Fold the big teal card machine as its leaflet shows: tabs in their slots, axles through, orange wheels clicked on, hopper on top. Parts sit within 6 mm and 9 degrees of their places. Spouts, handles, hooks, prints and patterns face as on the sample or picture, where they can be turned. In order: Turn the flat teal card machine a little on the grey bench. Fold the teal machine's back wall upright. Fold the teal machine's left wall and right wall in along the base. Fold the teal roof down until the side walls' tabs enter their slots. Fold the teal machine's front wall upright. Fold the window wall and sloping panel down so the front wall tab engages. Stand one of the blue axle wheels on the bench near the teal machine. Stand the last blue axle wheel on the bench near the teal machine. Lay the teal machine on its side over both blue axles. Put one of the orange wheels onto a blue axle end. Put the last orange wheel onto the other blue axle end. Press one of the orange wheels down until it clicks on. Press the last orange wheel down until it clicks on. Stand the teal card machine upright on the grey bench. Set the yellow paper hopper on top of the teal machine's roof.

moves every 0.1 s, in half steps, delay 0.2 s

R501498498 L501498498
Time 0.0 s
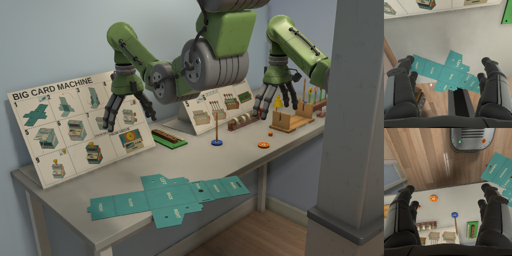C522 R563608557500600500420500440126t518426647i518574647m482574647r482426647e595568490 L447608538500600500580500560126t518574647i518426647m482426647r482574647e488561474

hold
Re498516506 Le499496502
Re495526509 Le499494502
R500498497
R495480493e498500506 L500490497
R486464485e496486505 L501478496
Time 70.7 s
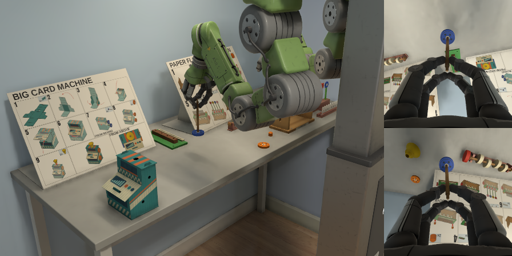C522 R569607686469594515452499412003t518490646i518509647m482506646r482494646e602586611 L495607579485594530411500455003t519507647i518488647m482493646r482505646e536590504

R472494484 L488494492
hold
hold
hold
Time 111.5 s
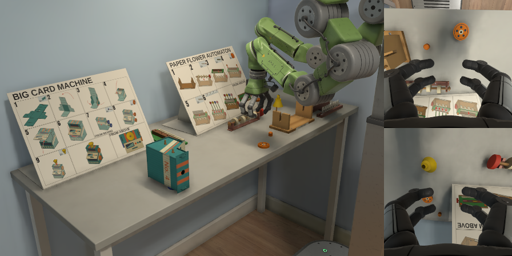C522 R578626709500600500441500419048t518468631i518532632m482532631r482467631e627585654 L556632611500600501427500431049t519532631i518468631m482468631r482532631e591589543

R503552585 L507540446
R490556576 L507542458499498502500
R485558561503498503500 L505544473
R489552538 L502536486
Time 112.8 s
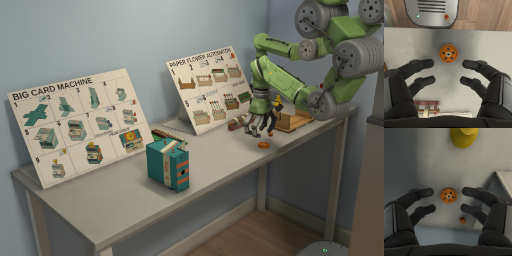C522 R579647733500600500442500418049t518468631i518532632m482532631r482467631e623581670 L558647598499600500429500430049t519532631i518468631m482468631r482532631e598596532

R500532494 L504534493500500497500
R500536494 L501538496
R500532497 L501534498
R501528498 L501530498
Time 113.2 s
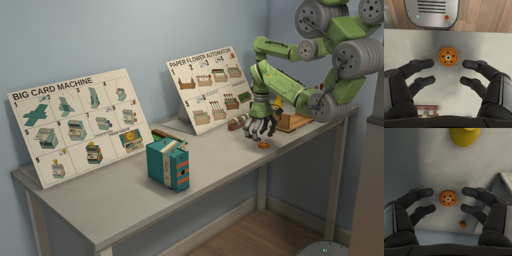C522 R579653733500600500442500418049t518468631i518532632m482532631r482467631e622581670 L558653597501600500429500430049t519532631i518468631m482468631r482532631e598598532

R503526497 L501528498
R503514497e499496502 Le500528500
Re499490502 L501504498
hold
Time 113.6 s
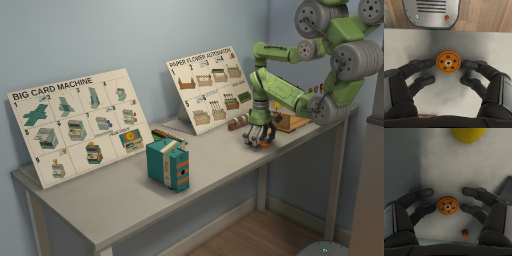C522 R579658733500600500442500418048t518468631i518532631m482532631r482467631e622581670 L559658597501600500429500430049t519532631i518468631m482468631r482532631e598601532

R501500498
Ri500501500
hold
Rt500502499i500498499m500497499r500503499 Lt500498499i500503499m500503499r500498499
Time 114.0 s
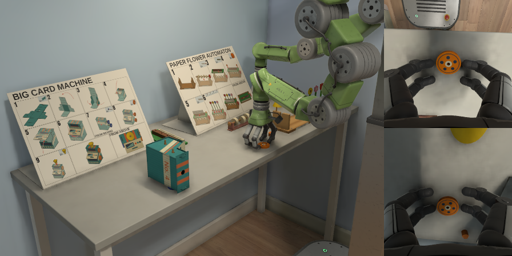C522 R579658733500600500442500418049t518468631i518532631m482532631r482468631e622580671 L559658597501600500429500430049t519532631i518468631m482468631r482532631e598602532

Rt500508500i500492500m500492500r500508500 Lt500492499i500508499m500508499r500492499
Rt500511500i500488500m500488500r500512500 Lt500489500i500511500m500512500r500488500
Rt500511500i500488500m500488500r500512500 Lt500489500i500512500m500512500r500488500
Rt500505499i500495499m500499499r500501499 Lt500500499i500501499m500505500r500495500
Rt500498499i500500498m500496497r500504497 Lt500499498i500505497m500500499r500501499
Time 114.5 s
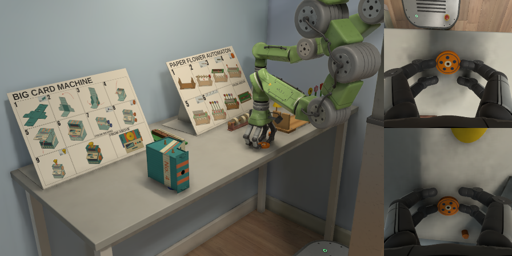C522 R579658733500600500442500418029t518478631i518522631m482527632r482473632e622580671 L558658597501600500429500430038t519526632i518472632m482478631r482522631e598602532

Rt500497499i500500498m500494496r500506496 L501502498t500497497i500507496m500499498r500501498
hold
Rm500494498 Lt500494499i500508498m500503499r500497499
hold
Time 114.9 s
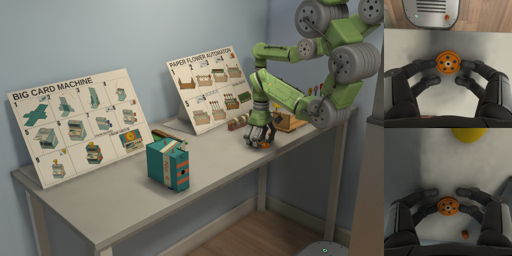C522 R579658733500600500442500418028t518477630i518521629m482527630r482473630e622580671 L559658597501600500429500430038t519527631i518473631m482479629r482521629e598602532

hold
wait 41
L501498498
R501486498 L501488498
R503474497 L500476497
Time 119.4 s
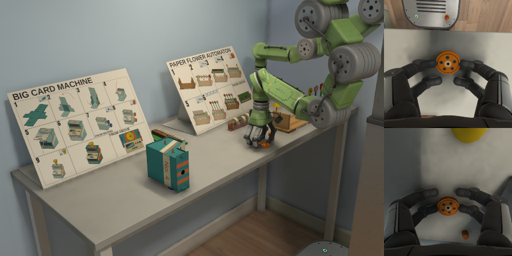C522 R579658733500600500442500418028t518477630i518521629m482527630r482473630e622580671 L559658597501600500429500430038t519526631i518473631m482482629r482519629e598602532

R501462496 L500464497
R501460496e503502497 L501460498
R501470498e501500498 L501472498
Re500498500
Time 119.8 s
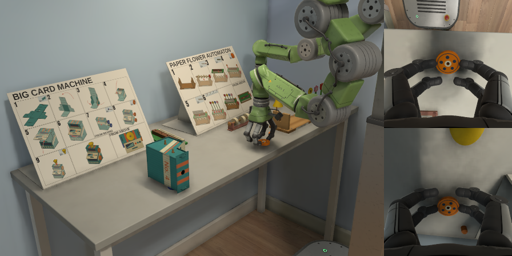C522 R579653733500600500442500418028t518477630i518521629m482527630r482473630e623581669 L558653597501600500429500430038t519526631i518473631m482482629r482519629e598600532

R501498498
hold
hold
hold
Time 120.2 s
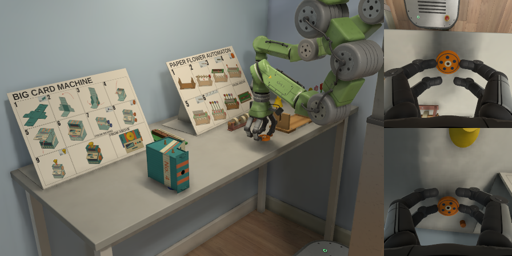C522 R579650733500600500442500418028t518477630i518521629m482527630r482473630e623581669 L559650597501600500429500430038t519526631i518473631m482482629r482519629e598599532

hold
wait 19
Lt500494497
hold
hold
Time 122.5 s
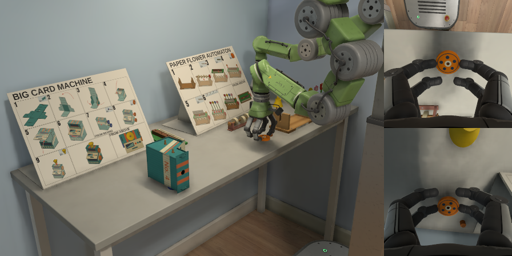C522 R579650733500600500442500418028t518477630i518521629m482527630r482473630e623581669 L559650597501600500429500430038t519526631i518473631m482482629r482519629e598599532

hold
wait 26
Lt500496499
hold
hold
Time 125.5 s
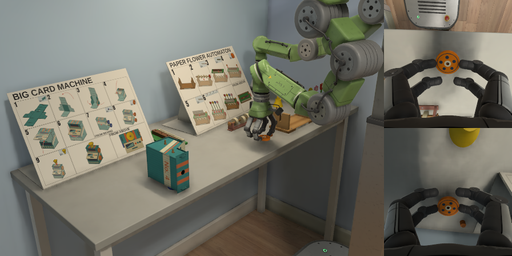C522 R579650733500600500442500418028t518477630i518521629m482527630r482473630e623581669 L559650597501600500429500430037t519526631i518472631m482482629r482519629e598599532

R506474500500494500500 L500486500
R511450496500488500500 L500474503
R512440474500476500500 L501466508502502501500
R513446442500464500500 L500468516499506502500
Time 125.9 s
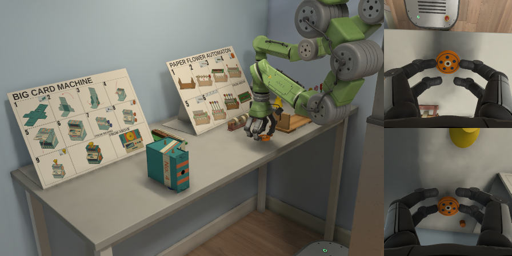C522 R579647733500600500445500417028t518477630i518521629m482527630r482473630e623581669 L558649597501600500429500430038t519526631i518472631m482482629r482519629e598598533

R503450423500458500500 L498476530499508502500
R491454413498456499500e506526450 L495488543500508500500
R482458411498458499500e501522453 L495496546500508500500
R483464416498460499500e500510457 L494498540502508501500
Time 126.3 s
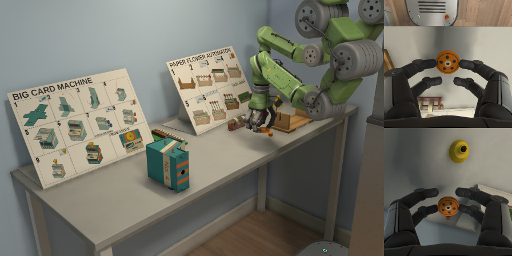C522 R581636721499600501468501405028t518477630i518521629m482527630r482473630e627588658 L558643603500600499426499433038t519526631i518472631m482482629r482519629e594596538

R486470430497468497500e498502477 L495498533502506501500e484508528
R490476447497476497500 L498498524502504501500
R496488470498486499500
hold
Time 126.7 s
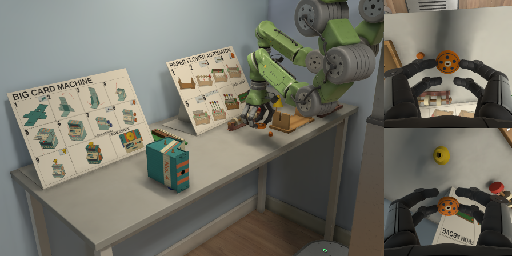C522 R577629705500600501493501400028t518477630i518521629m482527630r482473630e627590650 L557643611499600499422499437038t519526631i518472631m482482629r482519629e590597544

R500500497 L501500498500500500500
Re504484498
Re503484497 Le499502502
L501498498
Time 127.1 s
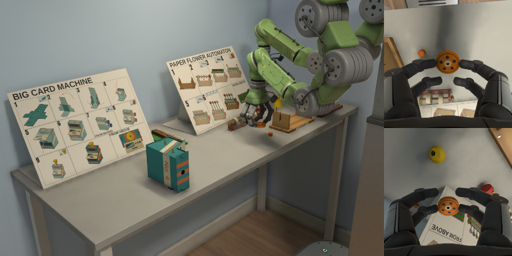C522 R577628703500600501497501400028t518477630i518521629m482527630r482473630e627589650 L557643612499600499422499437038t519526631i518472631m482482629r482519629e590597545

R503498497
hold
hold
hold
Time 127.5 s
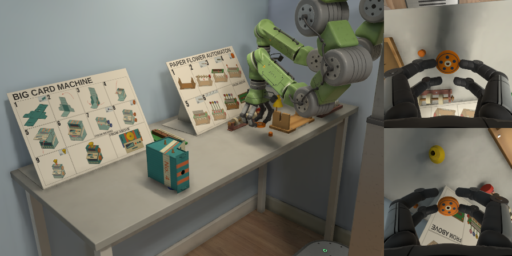C522 R577628703501600500497500400028t518477630i518521629m482527630r482473630e627588649 L557643612499600499422499437038t519526631i518472631m482482629r482519629e590598545

B499501500
B497505500
B494512500
B491520500
B488527500
